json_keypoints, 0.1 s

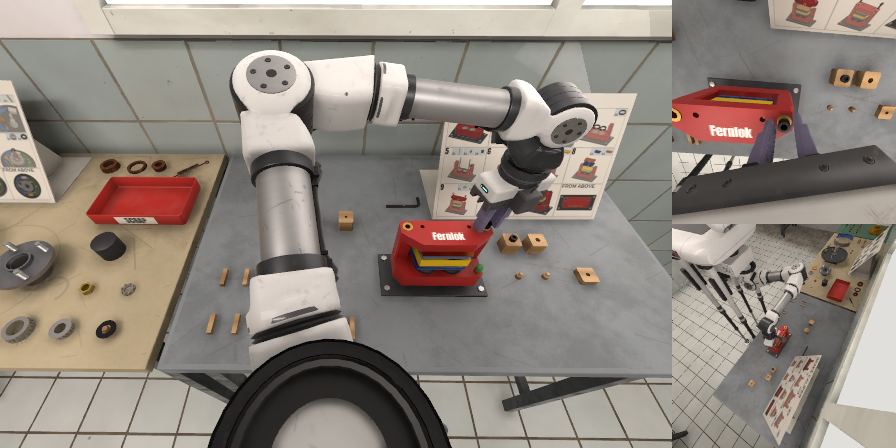R 580 -309 166, 0 0 -100, 24 -97 0, 25. Base. Head -3 52. Camera 245 -4 607, 62 -3 -79, -5 -100 0
{"arm": {"points": [579.9, -309.4, 285.6, 574.4, -287.3, 165.7, 585.3, -330.8, 165.6]}, "base": [0.0, 0.0, 0.000], "head": [-0.051, 0.906]}

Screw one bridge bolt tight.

{"arm": {"points": [579.2, -309.2, 285.6, 576.4, -299.6, 165.6, 582.8, -318.5, 165.6]}}
